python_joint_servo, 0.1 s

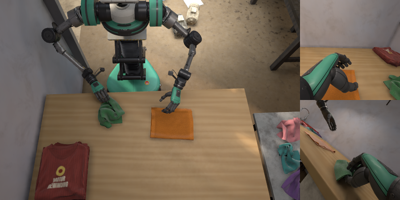R joints 51 67 -84 112 -81 -26 143, 506 -130 838, 59 42 -69, 56 40 73, 18, tips 15 30 124, 21 64 125, 4 63 125, -13 61 122, -28 62 109. L joints 38 54 -23 99 72 -42 39, 620 236 986, 25 -68 -68, -97 -17 -19, 62, tips 15 -8 124, 21 -85 125, 4 -85 125, -13 -86 121, -28 -88 109. Torso joints 239. Base. Camera 1103 152 2176, -40 1 -92, 1 100 0
right.servo_j([0.883, 1.169, -1.468, 1.961, -1.422, -0.449, 2.493])
right.gripper.move(0.018)
right.move_thumb(0.015, 0.030, 0.124)
right.move_index(0.021, 0.064, 0.125)
right.move_middle(0.004, 0.063, 0.125)
right.move_ring(-0.013, 0.061, 0.122)
right.move_little(-0.028, 0.062, 0.109)
left.servo_j([0.656, 0.948, -0.395, 1.720, 1.265, -0.732, 0.680])
left.gripper.move(0.062)
left.move_thumb(0.015, -0.008, 0.124)
left.move_index(0.021, -0.085, 0.125)
left.move_middle(0.004, -0.085, 0.125)
left.move_ring(-0.013, -0.086, 0.121)
left.move_little(-0.028, -0.088, 0.109)
torso.move(0.239)
base.move(0.000, 0.000, 0.000)

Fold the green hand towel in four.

right.servo_j([0.880, 1.172, -1.469, 1.962, -1.431, -0.452, 2.501])
right.gripper.move(0.010)
right.move_thumb(0.015, 0.034, 0.124)
right.move_index(0.021, 0.059, 0.125)
right.move_middle(0.004, 0.058, 0.125)
right.move_ring(-0.013, 0.056, 0.122)
right.move_little(-0.027, 0.057, 0.109)
left.move_middle(0.004, -0.086, 0.125)
left.move_little(-0.027, -0.087, 0.109)
